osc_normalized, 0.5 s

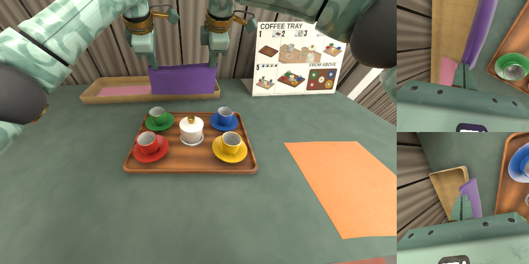R 762 -105 178, 42 0 -91, -91 0 -42, 2. L 762 93 180, 44 0 -90, -90 0 -44, 2. Base. Head -6 46. Camera 272 -8 343, 69 -7 -72, -10 -100 0

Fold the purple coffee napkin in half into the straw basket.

[0.407, 0.003, -0.038, 0.004, -0.502, -0.002, 0.94, 0.405, 0.006, -0.032, -0.017, -0.485, 0.004, 0.94, 0.000, -0.002, 0.000, 0.000, 0.000]
